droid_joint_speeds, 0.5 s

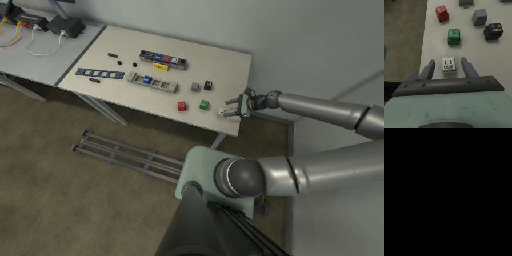R joints 70 61 69 135 -18 28 93, 377 88 76, -3 74 -67, 100 4 1, 66. Torso joints 503. Base. Camera -14 166 689, 35 11 -93, 29 -96 0

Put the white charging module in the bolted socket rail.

[-0.05, 0.01, -0.04, 0.00, -0.01, -0.03, 0.01, 0.40, 0.000, 0.000, 0.000, 0.000]
